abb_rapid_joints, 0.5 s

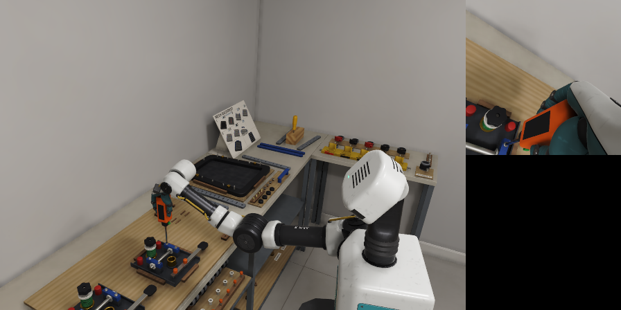R joints 71 9 50 -6 -82 13, 715 -357 1012, -1 -1 -100, 93 -37 0, 37, tips 11 20 124, 21 70 125, 5 74 125, -13 71 121, -27 69 109. Torso joints 300. Base. Camera 153 660 1773, 25 -87 -42, -96 -29 2
MoveAbsJ [71.3,9.0,49.9,-5.7,-81.6,13.2], vmax, fine, tool0;
g_MoveTo 36.6;
Set_thumb [10.5,20.5,123.9];
Set_index [21.3,70.0,125.3];
Set_middle [5.0,74.1,125.3];
Set_ring [-13.4,70.8,120.9];
Set_little [-27.4,68.9,108.9];
Set_torso [299.9];
Set_base [0.0,0.0,0.0];

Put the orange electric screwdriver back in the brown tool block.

MoveAbsJ [71.9,12.7,51.6,9.5,-82.8,-6.9], vmax, fine, tool0;
g_MoveTo 20.2;
Set_thumb [30.0,59.6,108.8];
Set_index [19.8,52.5,119.8];
Set_middle [2.4,60.8,122.1];
Set_ring [-12.2,63.6,119.0];
Set_little [-27.3,68.7,108.9];
